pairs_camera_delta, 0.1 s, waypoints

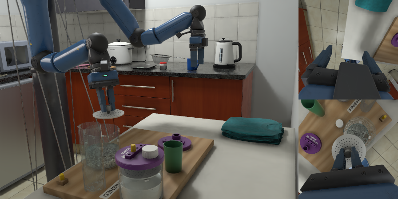R -140 29 977, 17 98 -3, -89 14 -43, 20. L 227 -172 1353, 4 97 25, -44 24 -87, 94. Base. Camera 456, -4 -97 -25

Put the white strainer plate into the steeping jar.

R: position x=+0 y=+0 z=+1 rotation rx=-0.1 ry=-0.3 rz=-0.1 grip=-20 | L: position x=+0 y=+1 z=+0 | base forward=+0 left=+0 turn_left=+0.0
